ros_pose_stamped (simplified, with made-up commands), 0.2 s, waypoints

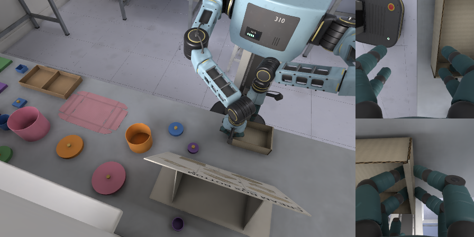R 432 65 31, -24 -6 -97, 24 -97 0, 0, tips 18 -13 128, 19 3 127, -19 4 128, -19 -12 128. L 324 88 75, 0 0 -100, 97 23 0, 74, tips 18 44 131, 19 -46 131, -19 -45 131, -19 46 131. Base. Camera 930 138 781, -46 -32 -82, -56 83 -1
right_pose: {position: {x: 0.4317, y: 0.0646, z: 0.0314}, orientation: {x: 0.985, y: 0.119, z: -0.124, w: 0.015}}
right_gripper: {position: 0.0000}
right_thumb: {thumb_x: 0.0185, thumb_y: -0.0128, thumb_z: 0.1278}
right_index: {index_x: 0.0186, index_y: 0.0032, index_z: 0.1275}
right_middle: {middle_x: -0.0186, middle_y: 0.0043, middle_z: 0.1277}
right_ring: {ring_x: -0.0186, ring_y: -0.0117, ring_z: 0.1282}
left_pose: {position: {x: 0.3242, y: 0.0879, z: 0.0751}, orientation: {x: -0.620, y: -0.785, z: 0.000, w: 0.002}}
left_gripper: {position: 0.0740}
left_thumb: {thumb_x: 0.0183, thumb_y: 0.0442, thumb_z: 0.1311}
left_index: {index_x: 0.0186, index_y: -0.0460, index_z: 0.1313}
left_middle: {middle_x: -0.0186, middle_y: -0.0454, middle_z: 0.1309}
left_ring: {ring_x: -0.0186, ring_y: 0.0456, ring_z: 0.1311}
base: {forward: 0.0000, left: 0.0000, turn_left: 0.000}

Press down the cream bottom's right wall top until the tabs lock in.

right_pose: {position: {x: 0.4319, y: 0.0654, z: 0.0311}, orientation: {x: 0.986, y: 0.119, z: -0.118, w: 0.014}}
right_thumb: {thumb_x: 0.0185, thumb_y: 0.0062, thumb_z: 0.1179}
right_index: {index_x: 0.0186, index_y: -0.0254, index_z: 0.1056}
right_middle: {middle_x: -0.0186, middle_y: -0.0246, middle_z: 0.1059}
right_ring: {ring_x: -0.0186, ring_y: 0.0185, ring_z: 0.1081}
left_pose: {position: {x: 0.3411, y: 0.0681, z: 0.0665}, orientation: {x: -0.620, y: -0.785, z: 0.002, w: -0.001}}
left_gripper: {position: 0.0642}
left_thumb: {thumb_x: 0.0183, thumb_y: 0.0402, thumb_z: 0.1313}
left_index: {index_x: 0.0186, index_y: -0.0406, index_z: 0.1316}
left_middle: {middle_x: -0.0186, middle_y: -0.0398, middle_z: 0.1312}
left_ring: {ring_x: -0.0186, ring_y: 0.0394, ring_z: 0.1314}
base: {forward: 0.0000, left: -0.0001, turn_left: 0.000}
